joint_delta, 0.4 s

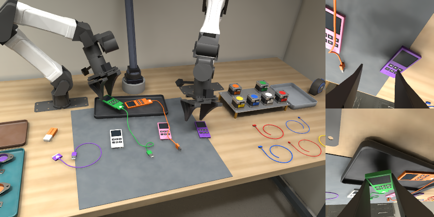R joints 92 -37 149 50 118 52, 104 -136 43, 46 30 -84, -57 82 -1, 39. L joints 29 -4 125 36 96 33, 320 145 50, 39 -11 -92, -6 99 -14, 56. Camera 1041 -236 642, -77 28 -57, 30 95 6

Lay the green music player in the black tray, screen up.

R500500500500500501490 L496370657377537333499
